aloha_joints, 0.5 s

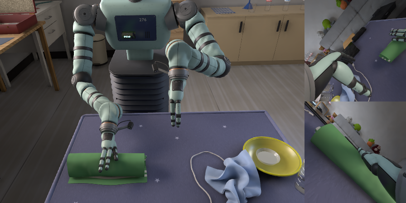R joints 46 12 -33 72 -12 -55 76, 673 -62 683, 47 1 -88, 88 0 47, 24, tips 46 88 61, 22 120 82, 4 129 85. L joints 59 36 -25 102 67 -115 80, 616 162 861, 2 0 -100, -100 0 -2, 81, tips 13 11 103, 18 -89 104, 3 -90 105. Torso joints 152. Base. Camera 1252 126 1317, -84 -5 -54, -4 100 -3
[1.038, 0.629, -0.430, 1.775, 1.167, -2.002, 1.400, 1.00, 0.013, 0.011, 0.103, 0.018, -0.089, 0.104, 0.003, -0.090, 0.105, 0.806, 0.204, -0.583, 1.262, -0.204, -0.955, 1.335, 0.30, 0.046, 0.088, 0.061, 0.022, 0.120, 0.082, 0.004, 0.129, 0.085, 0.152, 0.000, 0.000, 0.000]

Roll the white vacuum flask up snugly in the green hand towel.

[1.041, 0.628, -0.430, 1.771, 1.168, -2.000, 1.397, 1.00, 0.013, 0.011, 0.103, 0.018, -0.089, 0.104, 0.003, -0.090, 0.105, 1.051, 0.145, -0.575, 0.810, -0.270, -0.716, 1.373, 0.32, 0.047, 0.086, 0.064, 0.022, 0.120, 0.082, 0.004, 0.129, 0.085, 0.152, 0.000, 0.000, 0.000]
